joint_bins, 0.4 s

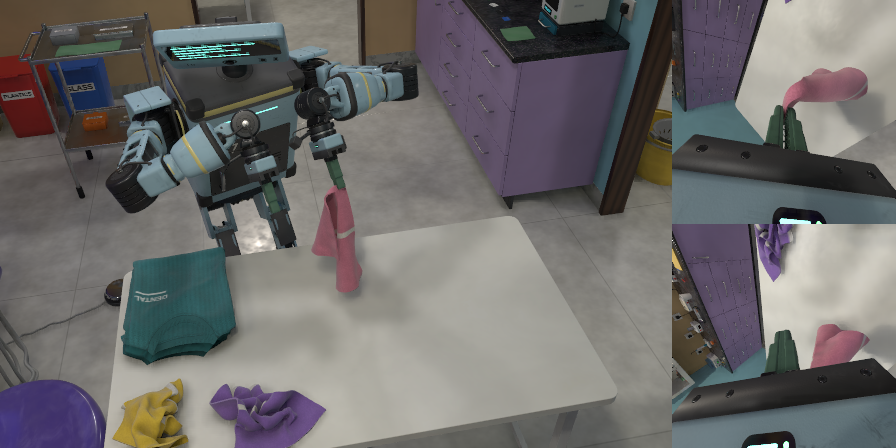R joints 115 28 -70 109 67 -103 164, 523 -103 1188, 58 0 -82, -82 0 -58, 0. L joints 125 27 -83 108 74 -94 -10, 519 77 1185, 57 1 -82, -82 0 -57, 4. Torso joints 468. Base. Camera 1678 -513 2172, -68 34 -65, 48 88 -5

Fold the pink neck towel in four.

128 129 128 128 128 128 128 0 128 127 128 127 128 128 128 0 128 127 147 125
